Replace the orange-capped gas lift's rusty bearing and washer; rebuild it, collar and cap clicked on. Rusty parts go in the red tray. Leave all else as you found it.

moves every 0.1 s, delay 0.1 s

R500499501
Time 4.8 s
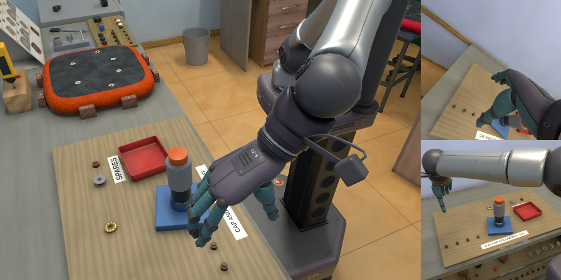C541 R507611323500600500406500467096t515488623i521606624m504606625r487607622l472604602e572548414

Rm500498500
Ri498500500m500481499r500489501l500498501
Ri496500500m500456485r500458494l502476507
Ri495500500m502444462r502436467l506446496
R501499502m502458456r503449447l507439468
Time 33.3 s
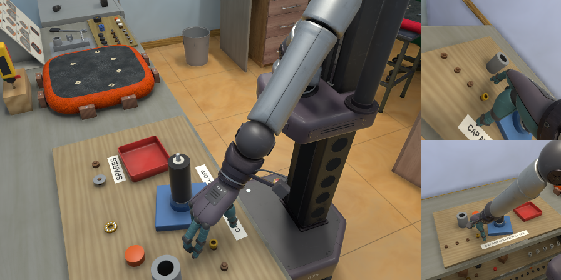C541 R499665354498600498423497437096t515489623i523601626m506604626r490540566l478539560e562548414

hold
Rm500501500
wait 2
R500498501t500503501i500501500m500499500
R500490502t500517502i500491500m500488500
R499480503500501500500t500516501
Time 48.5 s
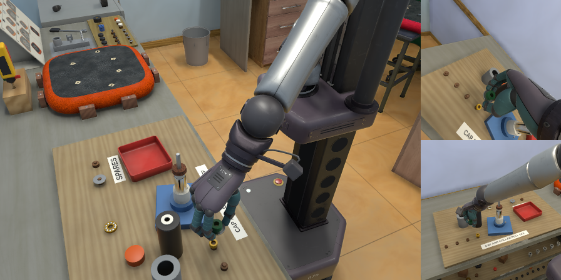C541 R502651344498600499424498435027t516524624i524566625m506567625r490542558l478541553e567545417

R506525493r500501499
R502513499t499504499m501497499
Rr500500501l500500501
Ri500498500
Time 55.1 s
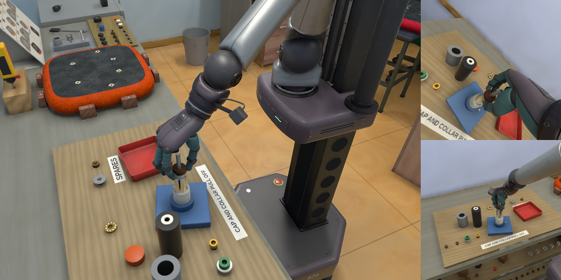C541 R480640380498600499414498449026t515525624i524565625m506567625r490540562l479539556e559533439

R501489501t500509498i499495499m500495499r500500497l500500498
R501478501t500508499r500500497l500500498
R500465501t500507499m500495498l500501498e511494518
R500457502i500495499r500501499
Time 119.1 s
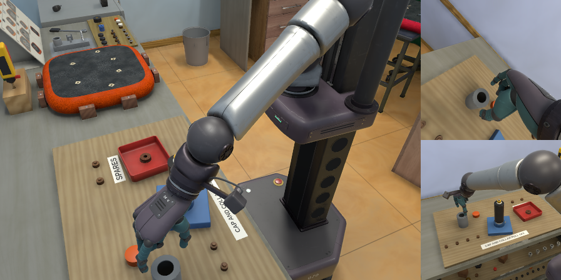C541 R476648332498600499420498441046t515505624i515589626m506544574r490540566l478539559e557557404

hold
hold
hold
hold
R500507501
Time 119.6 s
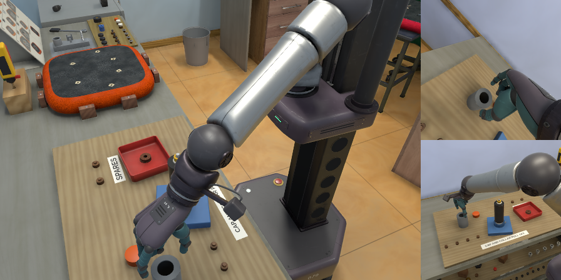C541 R476649331498600498420498441046t515505624i515589626m506544574r490540566l478539559e556558403

R500516501
R500523501
R501523501t500505500i500496500
R501516501
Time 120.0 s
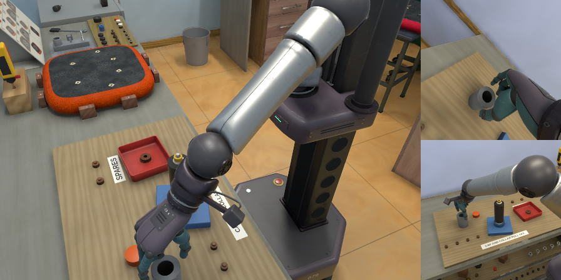C541 R476656331498600498420498441045t515506624i515588626m506544574r490540566l478539559e555560401

R501509502t500505500
Rt500504500i500496500
Rt500504500i500496500
Rt500504500i500496500
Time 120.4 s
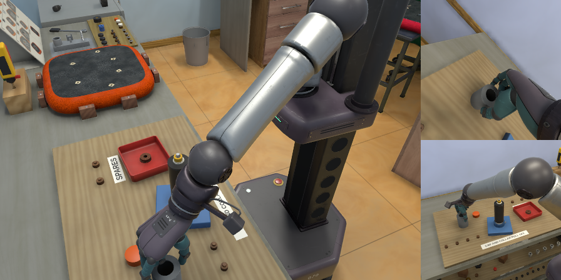C541 R476658331498600498420497441036t515512624i515582626m506544574r490540566l478539559e555561401

Rt500503500i500496500
Rt500499500i500499500
Rt500506499i500493499m500500499
Rt501514498i501486498m500500497r500500497l501500498
Rt502521497i502480497
Rm500500497r500500497l501500497
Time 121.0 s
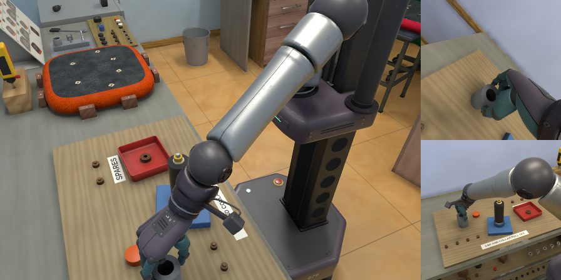C541 R476658331498600498420498441032t515514624i515579625m506544573r490540564l479539558e555561401

Rt502522497i502479497m500500497r500500497
R500495501m500500497l500500498
R500487502t501521496i501479496m500500497r500500497l500500498
R501475506m500500497r500500497l500500498
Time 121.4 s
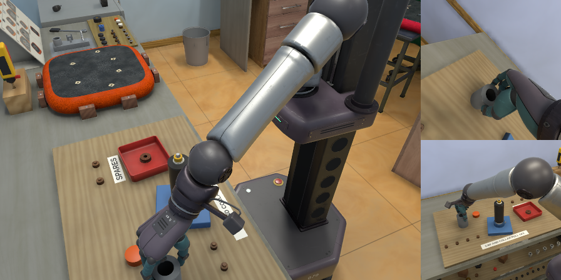C541 R476658331498600498420498441031t515515624i515579626m506544569r490540561l479540555e555561401

R502462515
R503453527500501500500i503479496m500500497r500501497l500501498e514472525
R504447537500502500500
R505446545500503500500m500500497l500501498
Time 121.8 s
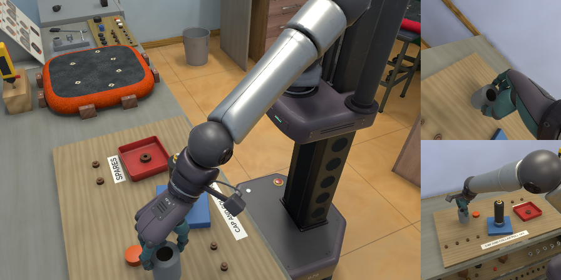C541 R476646336498600498419497441031t515515624i515579625m506544566r490541558l479540553e559552409

R505446548500503500500
R504447550501504500500m500501498r499501499l500501499
R504447549501504500500
R504447549501504500500
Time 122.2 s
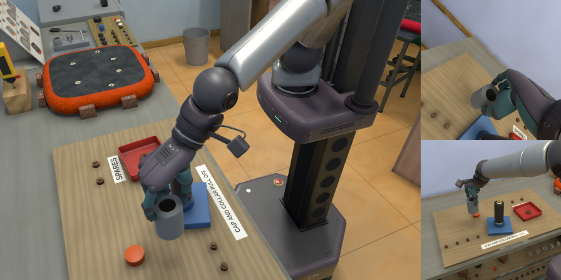C541 R478628352498600498417497444032t515515624i516579625m506545563r490541556l478541551e564540424

R505447549500503500500r500502499
R504448549500503500500
R504450548500503500500e509481553
R504463544
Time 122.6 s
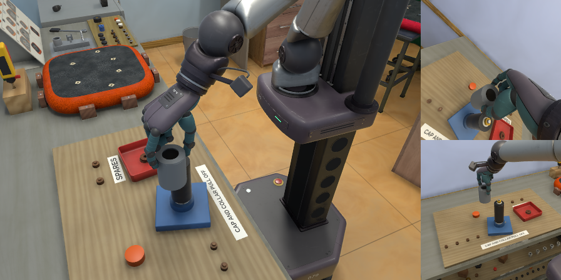C541 R479608370498600498415497448032t515515624i516579625m506545563r490543556l478542551e568532442

R504481537501502500500
R503505528
R501525517
R501535508
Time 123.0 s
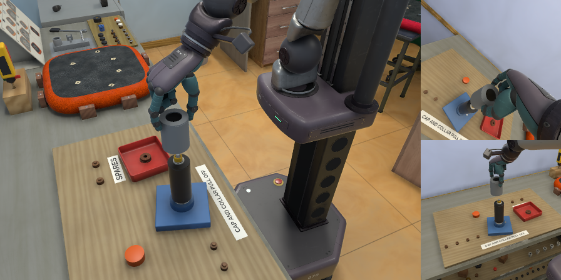C541 R480607380498600498414497449032t515515624i516579625m506545563r490543556l478542551e569530452

R500535503
R500525502
R500513502
hold
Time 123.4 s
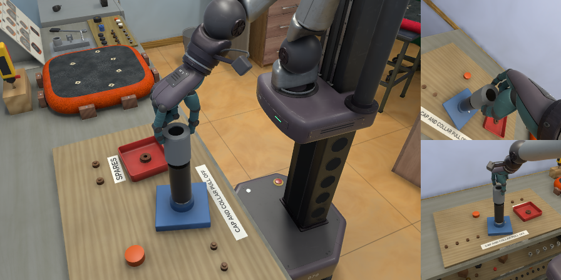C541 R480616381498600499414497449032t515515624i516579625m506545563r490543556l478542551e568531448

hold
hold
R501502501
R501504501
R501506501
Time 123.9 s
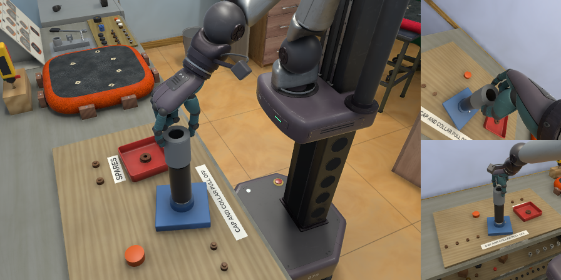C541 R480617381498600499414497449032t515515624i516579625m506545563r490543556l478542551e568531447

R501506501
hold
hold
hold
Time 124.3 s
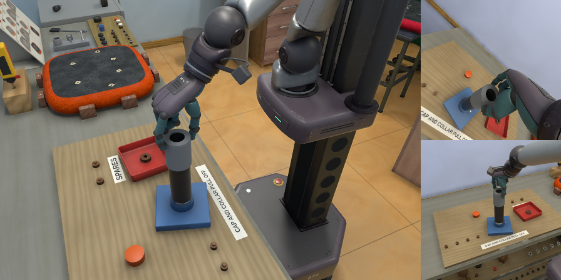C541 R481619381498600499414497449032t515515624i516579625m506545563r490543556l478542551e568531446

hold
R500505501
R500511501
R500520501
R500526501
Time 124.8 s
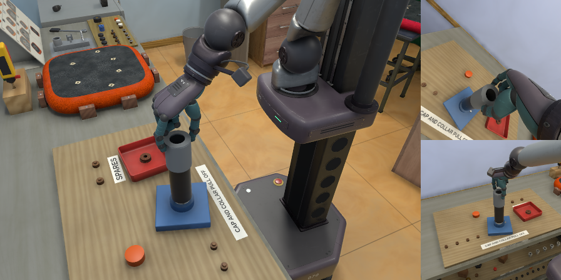C541 R480621381498600499414497449032t515515624i516579625m506545563r490543556l478542551e568531445

R501531502
R501531502
R501526502
R500520501t500516498i501484498
